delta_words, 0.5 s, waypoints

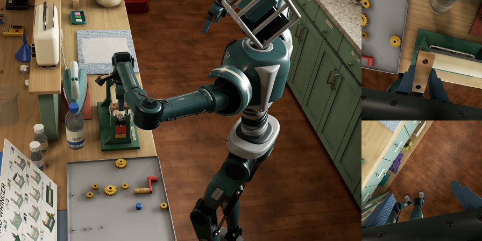R 238 1093 1953, -23 96 12, 50 1 87, 110. L -126 1202 1464, -1 100 0, -19 -1 98, 27. Base. Camera 2286, 6 65 76, 100 -9 0

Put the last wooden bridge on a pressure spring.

R right 0 L down 12 away 1 close 8 B500500500
